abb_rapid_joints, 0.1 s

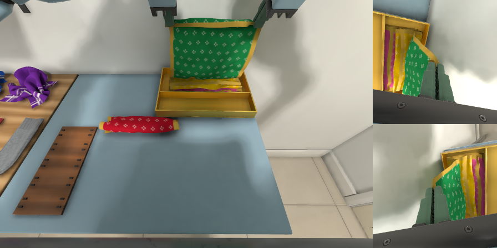R joints 143 33 -82 89 77 -89 -34, 662 -174 214, 51 0 -86, -86 0 -51, 2. L joints 141 13 -78 78 71 -94 -27, 663 42 218, 51 -1 -86, 86 1 51, 2. Torso joints 225. Base. Head 0 54. Camera 242 0 372, 58 0 -81, 0 -100 0
T_ROB_R: MoveAbsJ [143.1,33.2,-82.3,89.2,77.3,-89.2,-34.5], vmax, fine, tool0;
T_ROB_R: g_MoveTo 2.0;
T_ROB_L: MoveAbsJ [140.6,13.5,-77.6,78.0,71.3,-93.5,-27.3], vmax, fine, tool0;
T_ROB_L: g_MoveTo 2.0;
Set_torso [224.5];
Set_base [0.0,0.0,0.0];
Set_head [0.1,54.3];

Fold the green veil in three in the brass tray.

T_ROB_R: MoveAbsJ [142.7,34.1,-81.9,91.6,78.5,-90.7,-33.1], vmax, fine, tool0;
T_ROB_R: g_MoveTo 0.6;
T_ROB_L: MoveAbsJ [140.0,14.2,-77.3,80.6,72.3,-95.1,-25.6], vmax, fine, tool0;
T_ROB_L: g_MoveTo 0.0;
Set_base [0.0,0.2,0.0];
